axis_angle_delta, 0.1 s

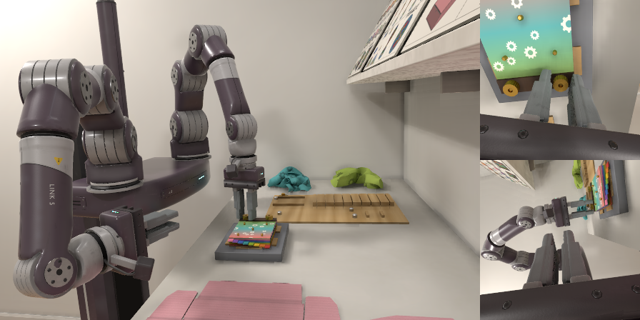R 290 -334 147, 26 97 2, 0 2 -100, 12. L 317 -15 61, -1 1 -100, -99 14 1, 24. Base. Camera 658 -898 356, -36 92 -16, 93 36 -6

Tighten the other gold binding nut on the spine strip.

right position: 0.0 0.0 0.0
left position: 0.0 0.0 0.0; rotation: -0.01 -0.02 1.00 26.5
base: 0.0 0.0 0.0
